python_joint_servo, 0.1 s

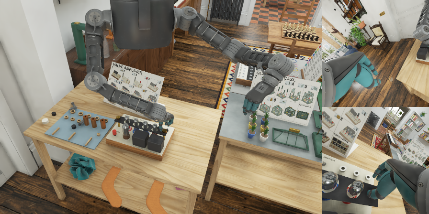R joints 43 10 -78 73 82 -71 -82, 357 82 954, 0 -1 -100, -71 70 0, 42, tips 18 18 125, 24 74 125, 6 74 125, -10 40 66. L joints 62 42 -30 61 84 -89 -54, 652 370 1289, 2 -5 -100, -49 87 -5, 4, tips 15 -33 124, 16 -61 125, 7 -43 74, -10 -40 66. Torso joints 596. Base. Camera 1348 -143 1936, -76 15 -63, 17 98 3
right.servo_j([0.749, 0.168, -1.354, 1.277, 1.430, -1.246, -1.434])
right.gripper.move(0.042)
right.move_thumb(0.018, 0.018, 0.125)
right.move_index(0.024, 0.074, 0.125)
right.move_middle(0.006, 0.074, 0.125)
right.move_ring(-0.010, 0.040, 0.066)
left.servo_j([1.074, 0.731, -0.520, 1.058, 1.466, -1.552, -0.948])
left.gripper.move(0.004)
left.move_thumb(0.015, -0.033, 0.124)
left.move_index(0.016, -0.061, 0.125)
left.move_middle(0.007, -0.043, 0.074)
left.move_ring(-0.010, -0.040, 0.066)
torso.move(0.596)
base.move(0.000, 0.000, 0.000)

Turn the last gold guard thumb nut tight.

right.servo_j([0.746, 0.160, -1.358, 1.279, 1.424, -1.241, -1.425])
right.gripper.move(0.029)
right.move_thumb(0.014, 0.020, 0.124)
right.move_index(0.024, 0.075, 0.125)
right.move_middle(0.006, 0.075, 0.125)
left.servo_j([1.075, 0.732, -0.520, 1.057, 1.466, -1.553, -0.949])
left.gripper.move(0.005)
left.move_index(0.015, -0.060, 0.125)
